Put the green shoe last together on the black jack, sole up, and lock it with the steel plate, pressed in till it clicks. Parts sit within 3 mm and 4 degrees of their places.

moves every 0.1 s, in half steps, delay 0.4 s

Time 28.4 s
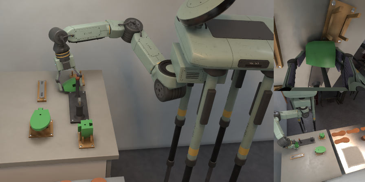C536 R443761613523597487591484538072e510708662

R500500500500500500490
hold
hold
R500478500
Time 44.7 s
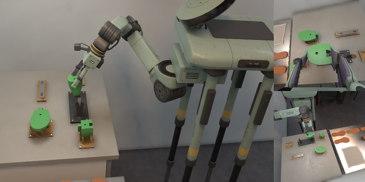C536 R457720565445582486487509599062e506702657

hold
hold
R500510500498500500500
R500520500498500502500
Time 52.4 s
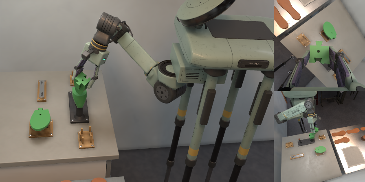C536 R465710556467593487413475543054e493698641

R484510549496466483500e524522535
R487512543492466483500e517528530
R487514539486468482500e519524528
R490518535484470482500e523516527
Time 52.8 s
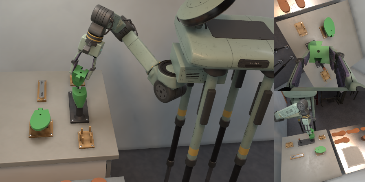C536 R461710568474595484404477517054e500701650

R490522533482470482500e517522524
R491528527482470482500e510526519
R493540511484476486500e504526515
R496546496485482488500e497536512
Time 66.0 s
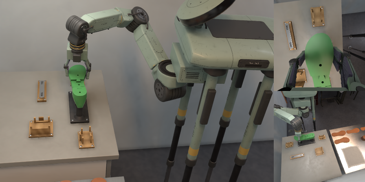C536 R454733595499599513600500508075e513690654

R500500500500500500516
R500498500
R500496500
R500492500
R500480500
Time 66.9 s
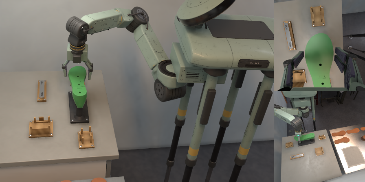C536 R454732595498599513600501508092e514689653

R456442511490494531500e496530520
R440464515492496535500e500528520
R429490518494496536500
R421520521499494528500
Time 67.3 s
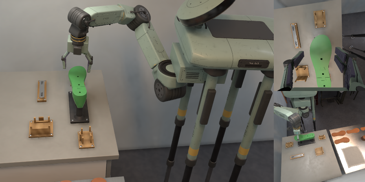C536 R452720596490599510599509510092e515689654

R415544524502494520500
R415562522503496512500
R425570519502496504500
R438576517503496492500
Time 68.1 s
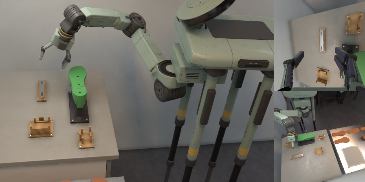C536 R422726603460592504591538516092e508702658

R479566506496496465500
R485568504497498473500
R492564501498500484500
R496540502499500494500
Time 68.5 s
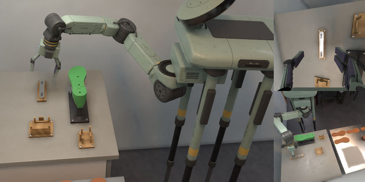C536 R414742606483598503597517518092e496708650

hold
hold
hold
R500514498500500500460
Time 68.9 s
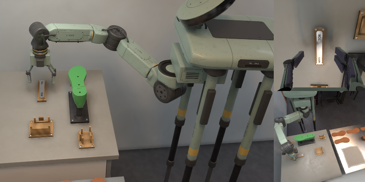C536 R411756607500600500598500519092e490714646

R500528498500500500460
R502530498500500500460
R502520500
R500508500
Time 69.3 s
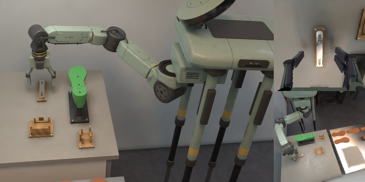C536 R411756607500600500598500519092e490714647

hold
hold
R500500500500500500460
R500500500500500500460
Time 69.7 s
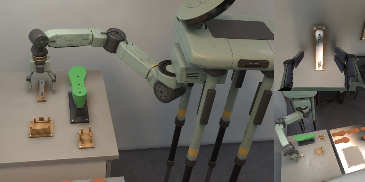C536 R411761606500600500598500519092e490716648

R500500500500500500460
R500500500500500500460
R500500500500500500460
R500500500500500500460
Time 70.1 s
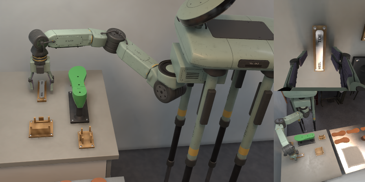C536 R411761606500600500598500519065e490716647

R500500500500500500467
hold
hold
R500476500
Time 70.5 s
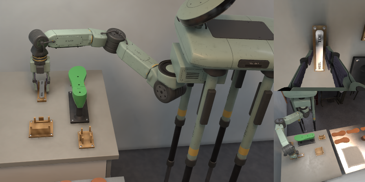C536 R411761606500600500598500519029e490716647

R502452498500500504500
R511430491502500514500
R520424486503500527500
R526424481502500534500
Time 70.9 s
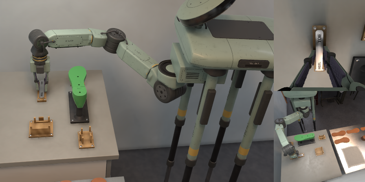C536 R411761606500600500598500519022e490715647

R531432477502500538500
R537438472502500538500
R549436463500500534500e551486532
R561434457498498520500e526496517
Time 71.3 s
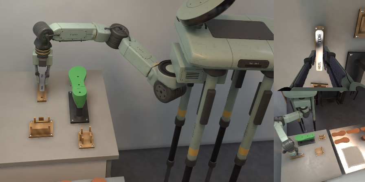C536 R414747604486599502597513519021e498707652

R568434452e512486501
R576438449497500492500
R581444445494500481500
R576454449495500471500
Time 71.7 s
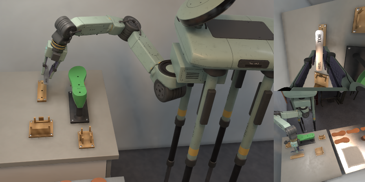C536 R423733598460592502590538519021e508704658

R568466454498498462500
R566478455499500458500
R566490455501500460500
R559514461502500468500
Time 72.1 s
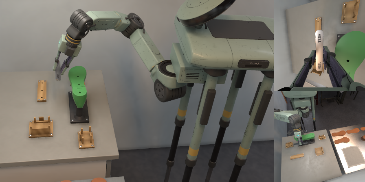C536 R439720587466594499592533519021e508696654

R546532471501500478500
R526528483500500486500
hold
hold
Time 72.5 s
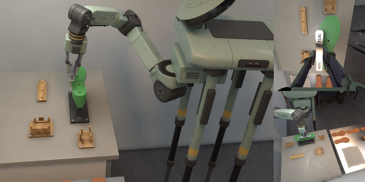C536 R453717578493600500598507519021e504691647

hold
R500506502500500502500
R500512500
R500514500
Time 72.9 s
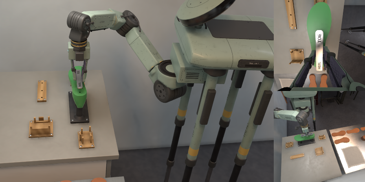C536 R458721575501600500598499519021e502692646

R500516500502498500500e494512503
R500516500
R500516500
R500512500
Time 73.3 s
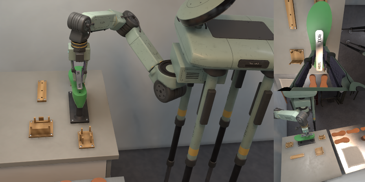C536 R458723575500600500598500519021e502693647

R500510500
hold
hold
hold
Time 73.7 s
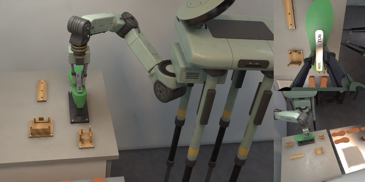C536 R458727575500600501598500520021e502695648

R500502500500502500510
R500502500500502500508
hold
hold
R500498500
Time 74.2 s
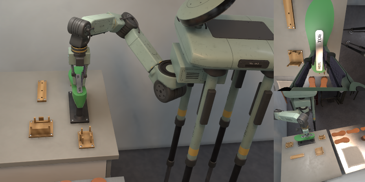C536 R458727575500600501598500520021e502695648

R500492500
R500486500
R500488500
hold
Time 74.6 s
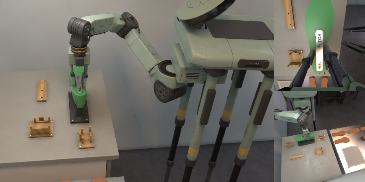C536 R458727575500600501598500519030e502695648

hold
hold
R500500500500498500480
hold
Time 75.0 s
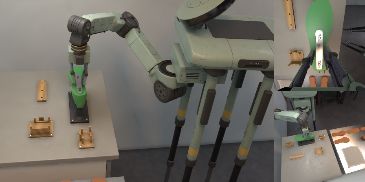C536 R458725575500600501598500519030e502694648

R500500500500500500500
hold
hold
hold
R500504500
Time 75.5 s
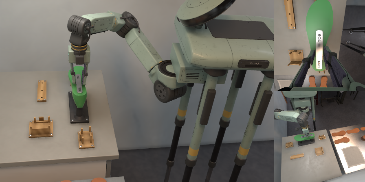C536 R458725575500600501598500520022e502694648

R500508500498500500500
R500514500
R500518500
R500522500
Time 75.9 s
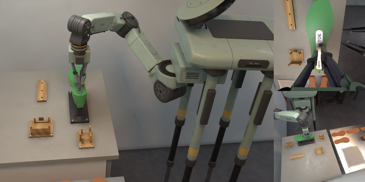C536 R458725575500600501598500519009e502694648

R498532500
R498536500
hold
R498530500
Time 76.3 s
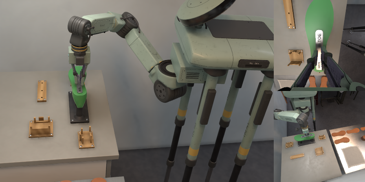C536 R458727575499600499598501519009e502695649

R498520500
R498514500
R498508500
R498506502
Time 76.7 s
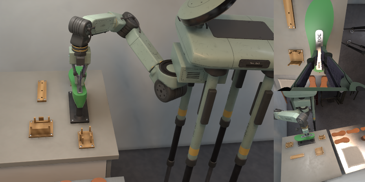C536 R458727575499600499598501519009e502695649

hold
hold
R500500500502500500522
R498496500
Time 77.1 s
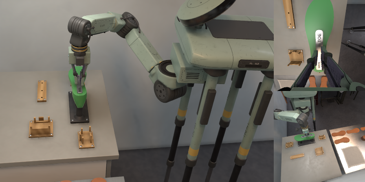C536 R458727575500600499598500519009e502695648

hold
hold
R502504500
R500506500
R500506502
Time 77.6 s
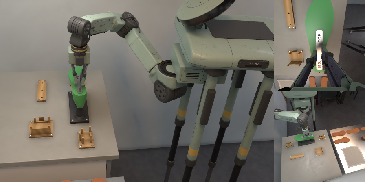C536 R458726575500600500598500519021e502694648

R500504500
R500502500
hold
hold
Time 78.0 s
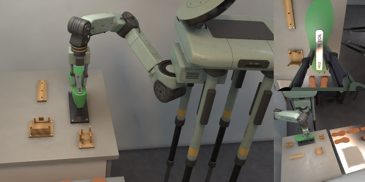C536 R458727575500600500598500519031e502695648

R500500500500500500469
hold
hold
hold
hold
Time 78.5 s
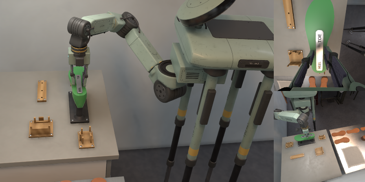C536 R458727575500600500598500519031e502695648

hold
hold
hold
hold
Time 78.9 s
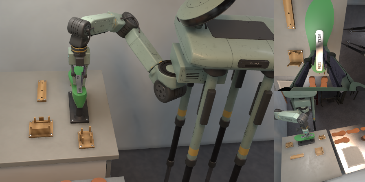C536 R458727575500600500598500519022e502695648

R500498500
R500494500
R500492500
R500492500
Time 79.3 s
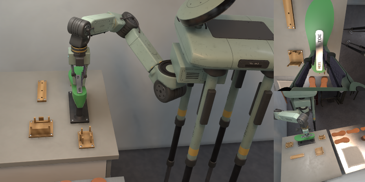C536 R458727575500600500598500519021e502695648

hold
hold
R500500500
R500506500
hold
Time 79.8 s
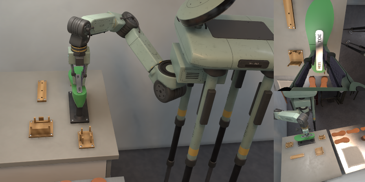C536 R458727575500600500598500519021e502695648

hold
R500500500500500500540
R500498500500500500540
R500496500500500500540
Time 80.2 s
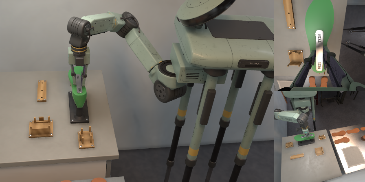C536 R458727575500600500598500520021e502695648

R500494500500500500540
R500480500500500502540e498498498
R502466500498500504540
R502460500496500516540
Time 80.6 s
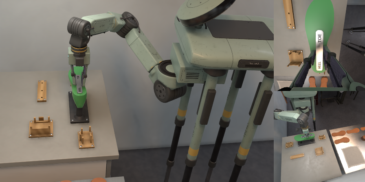C536 R458727575500600500598500519030e502694648

R504462500497500530540
R510462501496500536540
R516464502494500536540
R534462506495500530533
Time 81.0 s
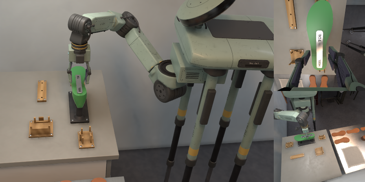C536 R458722575497600499598503519065e504693648

R555460508497500522500
R577464511e540496521
R591472513500500498500e536498518
R583482514500500496500e532500516
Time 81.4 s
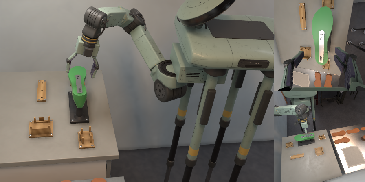C536 R461714575472596495594528519100e513691655

R569486510500500502500e515508512
R542492505e499512508
hold
hold
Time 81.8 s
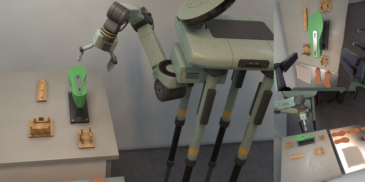C536 R477707578466594495592535518120e522690659

hold
hold
hold
hold
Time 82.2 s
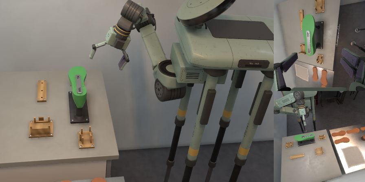C536 R484705579464593495591537518120e522692660

hold
hold
hold
hold
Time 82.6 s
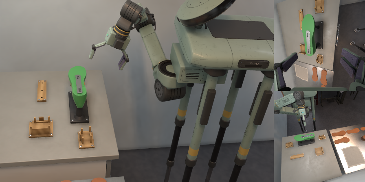C536 R484705579464593495591536518120e522692660

hold
hold
hold
hold
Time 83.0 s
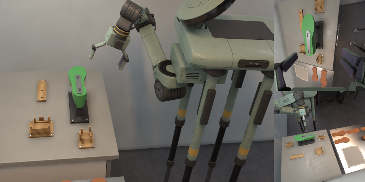C536 R484705579464593495591536518120e522692660

done
